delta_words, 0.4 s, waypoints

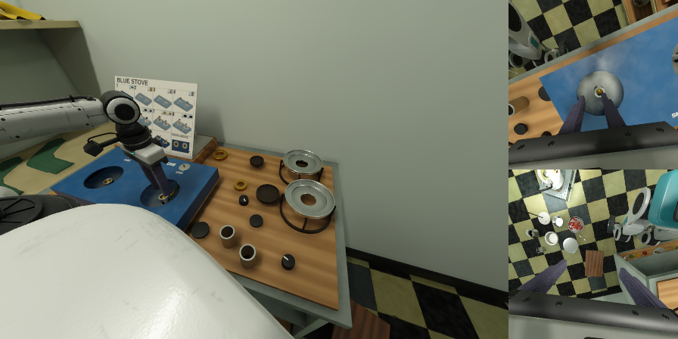R 388 307 -214, 0 100 0, -76 0 64, 128. L -295 402 368, -1 100 0, -85 0 53, 39. Base. Head 40 41. Camera 518, 0 66 75, 100 0 0

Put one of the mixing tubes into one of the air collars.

R right 0 L right 130 up 14 near 57 tipnear 4 tipleft 3 open 20 B500500500
